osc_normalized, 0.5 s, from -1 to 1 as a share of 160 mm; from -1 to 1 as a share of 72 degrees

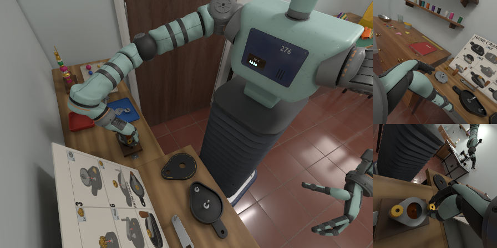R 532 -193 60, 0 1 -100, -52 86 1, 10, tips 10 28 104, 20 51 105, 4 50 105. L 341 323 153, 54 -71 -45, -72 -67 19, 81, tips 13 10 103, 18 -89 104, 3 -89 105. Base. Camera 682 184 601, -50 -42 -76, -71 70 8

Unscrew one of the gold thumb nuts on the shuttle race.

[-0.003, 0.005, 0.005, -0.003, -0.005, -0.082, 0.64, -0.023, -0.096, 0.022, 0.007, 0.060, 0.018, -0.002, 0.050, 0.016, -0.005, 0.002, 0.002, 0.000, 0.000, 0.000, -1.00, 0.000, 0.000, 0.000, 0.000, 0.000, 0.000, 0.000, 0.000, 0.000, 0.000, 0.000, 0.000]
